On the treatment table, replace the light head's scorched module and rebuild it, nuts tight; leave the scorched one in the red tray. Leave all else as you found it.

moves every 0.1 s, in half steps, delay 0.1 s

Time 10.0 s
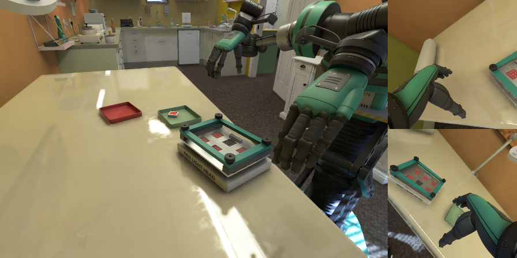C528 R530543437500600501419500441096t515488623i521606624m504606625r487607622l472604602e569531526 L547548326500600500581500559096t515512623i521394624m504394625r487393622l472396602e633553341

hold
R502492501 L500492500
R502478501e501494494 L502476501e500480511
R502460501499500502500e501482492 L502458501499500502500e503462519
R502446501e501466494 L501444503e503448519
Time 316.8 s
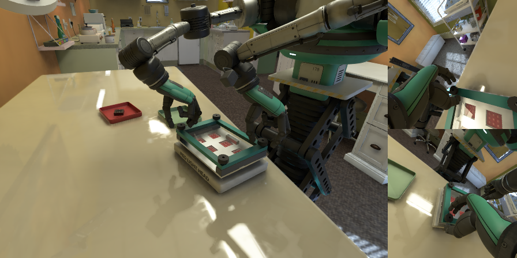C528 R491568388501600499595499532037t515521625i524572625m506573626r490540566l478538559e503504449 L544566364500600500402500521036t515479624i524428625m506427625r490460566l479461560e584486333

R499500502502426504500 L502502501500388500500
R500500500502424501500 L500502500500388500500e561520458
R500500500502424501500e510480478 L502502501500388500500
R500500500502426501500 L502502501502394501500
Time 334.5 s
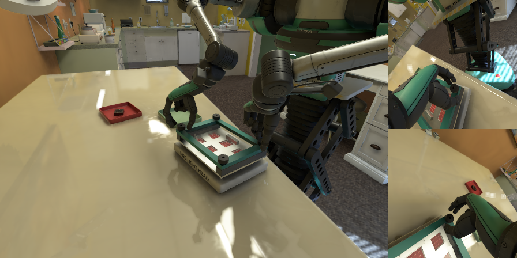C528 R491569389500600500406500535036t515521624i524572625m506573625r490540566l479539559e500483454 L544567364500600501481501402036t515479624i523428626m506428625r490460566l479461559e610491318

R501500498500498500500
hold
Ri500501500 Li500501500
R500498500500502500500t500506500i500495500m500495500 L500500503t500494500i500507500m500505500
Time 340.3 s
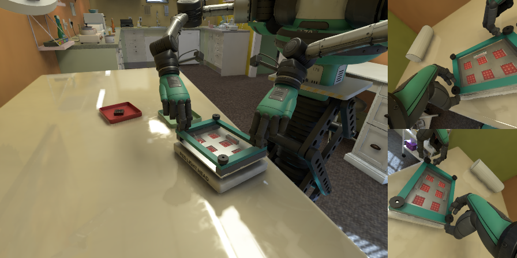C528 R491568388499600501541501409035t515522624i523571625m506571624r490541559l478541554e497498487 L544566364500600500554500584036t515479624i523428625m505428625r490459559l478460554e603487320

R500498497500394500500r500501503l500500502 L504502498500390497500r500500504l500500503e420482551
R500498497500400500500r500500502 L502500497497390498500t500499500e428462554
R500500500502406501500r500500502 L501500498497390498500r500500502l500500502e446470545
R499498502500414503500l500500501e520488409 L500498500498390499500e466490528
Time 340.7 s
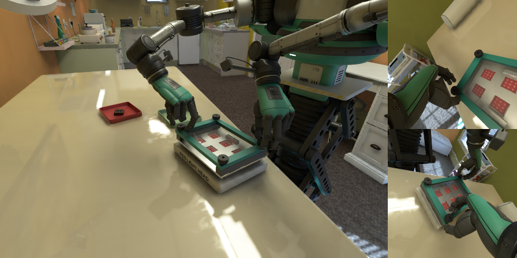C528 R491568388501600500593499463036t515521625i523572625m506572625r490541564l478540558e497503468 L544567364500600500477500597036t515479625i523428625m506428625r490460565l478461558e587485330

R499500502500420503500m500501500r500500501 L501500498500390500500r500500501
R498496499500422503500 L501498498500392500500
R498500499502422504500l501499501 L501500498501392498500
R496500499502422504500 L500500500500392500500e516522484
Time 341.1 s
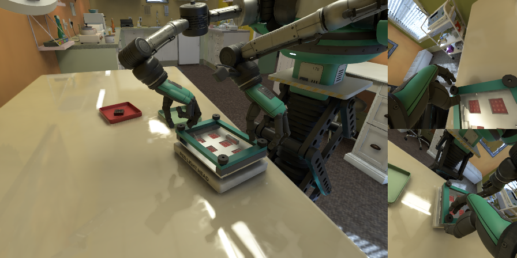C528 R491568388501600499597499523036t515521625i523572625m506573625r490541566l478540559e502502451 L544566364500600500413500550036t515479625i523428625m506428625r490460566l478461559e583487334

R497500500502422504500 L502500501500392500500
R499500502502422504500 L503500500500394500500
R499498502502422504500 L503500500500394500500
R500498500502422501500 L502500501499392502500
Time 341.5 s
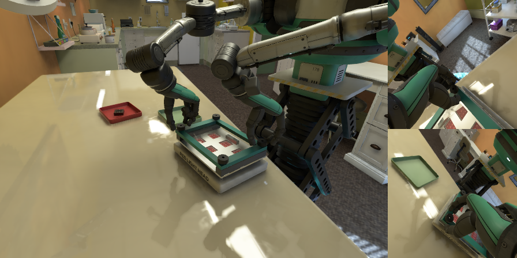C528 R491568388501600499569500573037t515521625i523572625m506573625r490541566l479539559e507500441 L544566364501600500404501472036t515479625i523428625m506428625r490460566l478461559e588492329

R500500500502422501500 L502498501499392502500
R500500500502422501500 L502498501500392503500
R499498502500422500500 L502500501500392503500
R500500503500416500500 L502500501500392503500
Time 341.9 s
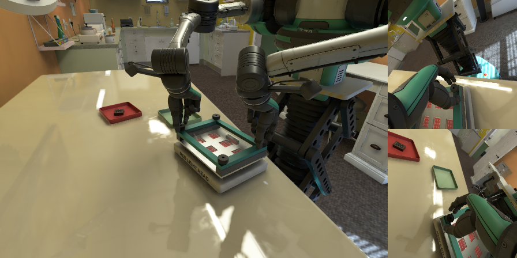C528 R491568388500600500517500599037t515521625i523572625m506573625r490541566l479539559e507497439 L544566364500600500453500412036t515479625i523428625m506428625r490460566l478461559e603494320

R502500501500408500500e486462524 L502500504499392502500
R502500501500400500500 L502502504499394502500
R500498503500394500500 L502502504500400503500
R500500503500392500500 L500500503502422504500
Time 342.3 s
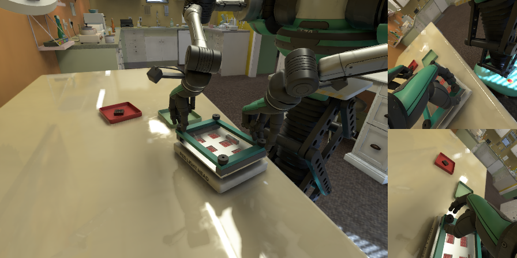C528 R491568388500600500451500587037t515521625i523572625m506573625r490541566l479539559e504489444 L544567364501600499531499405036t515479625i523428625m506428625r490460566l478461559e622492315

R502500501500392500500e476470562 L499498504500448503500e527476500
R502502501500390500500 L499500504500474500500
R500502500500390500500 L500500503500492500500
R502502501500392500500
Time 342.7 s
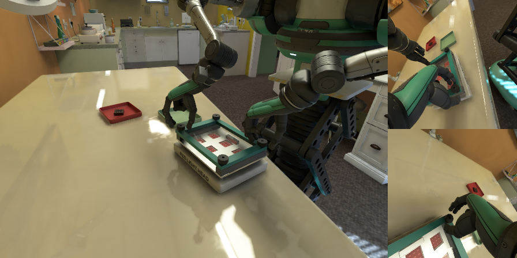C528 R491568388500600500403500524037t515521625i523572625m506573625r490541566l479539559e499482457 L544567364500600500568500426036t515479625i523428625m506428625r490460566l478461559e629488314

R502502501500398500500
R502502501500420500500
R500502500498446499500
R500502500498474499500
